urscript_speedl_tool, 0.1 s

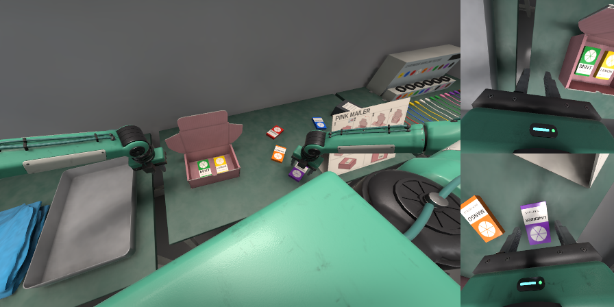R 333 639 419, 12 98 13, 75 0 -66, 73. L -288 548 349, -4 99 17, 96 -1 28, 30. Base. Head -29 52. Camera 683, 0 79 62, 100 0 0

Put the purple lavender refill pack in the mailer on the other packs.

speedl(in_tool([-0.012, 0.002, 0.070, 0.00, 0.00, 0.00]), a=5) # right
rq_move(87) # right
speedl(in_tool([0.000, 0.000, 0.000, 0.00, 0.00, 0.00]), a=5) # left
rq_move(184) # left
set_base([0.000, 0.000, 0.00])
set_head([0.00, 0.00])
